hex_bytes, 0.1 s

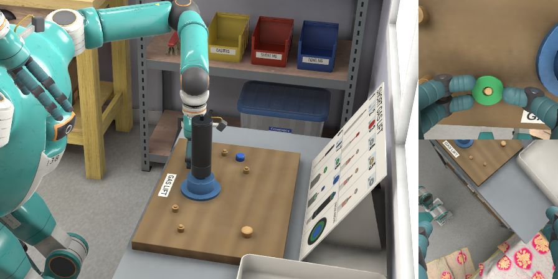R -289 600 1114, 40 90 17, 62 -13 -77, 126, tips 0 -75 146, 12 74 147, -12 74 147. L -18 1002 1527, 0 100 -1, -18 -1 -98, 27, tips 0 23 129, 12 -21 131, -12 -22 130. Base. Camera 1040, 1 52 85, 100 -2 0

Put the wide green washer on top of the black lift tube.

8008008008008008000008008008008008008008008008007FF8017D4800800800E71800800800800800800800800800800800800
